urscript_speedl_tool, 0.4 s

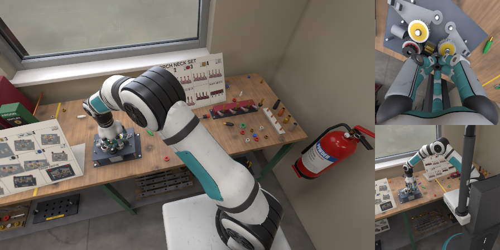R -332 726 449, 0 100 0, 99 0 -15, 18, tips 0 -17 147, 16 -5 146, 10 14 146, -10 14 146, -17 -6 147. Base. Camera 1694, 0 80 60, 100 0 0

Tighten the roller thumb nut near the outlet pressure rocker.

speedl(in_tool([0.000, -0.002, 0.001, 0.00, 0.00, 0.51]), a=5)
rq_move(249)
set_thumb([0.000, 0.000, 0.000])
set_index([0.000, 0.000, 0.000])
set_middle([0.000, 0.000, 0.000])
set_ring([0.000, 0.000, 0.000])
set_little([0.000, 0.000, 0.000])
set_base([0.000, 0.000, 0.000])
